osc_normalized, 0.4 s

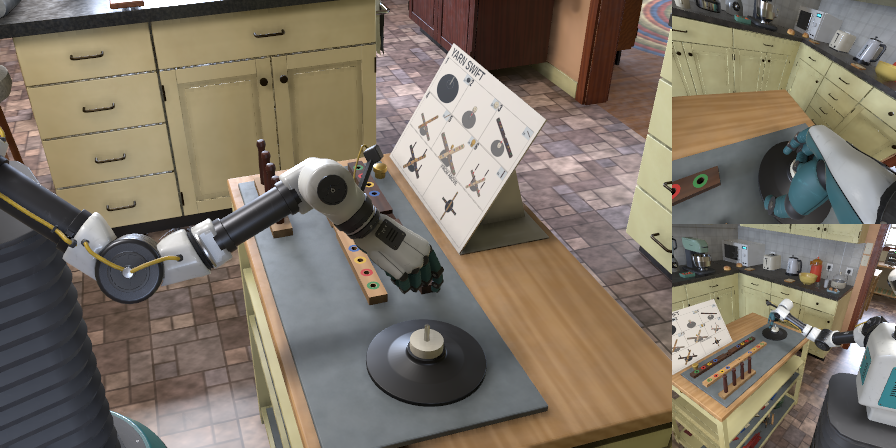R 584 -568 124, 30 14 -94, 40 -92 -1, 43, tips 15 7 124, 15 87 125, 6 43 74, -10 40 66, -21 39 60. Base. Camera -19 -1282 841, 45 70 -55, 83 -56 -3

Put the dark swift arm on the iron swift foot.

[0.265, 0.387, -0.098, -0.111, 0.153, 0.399, 0.11, 0.000, 0.000, 0.000, 0.000, 0.000, 0.000, 0.000, 0.000, 0.000, 0.000, 0.000, 0.000, 0.000, 0.000, 0.000, 0.000, 0.000, 0.000]
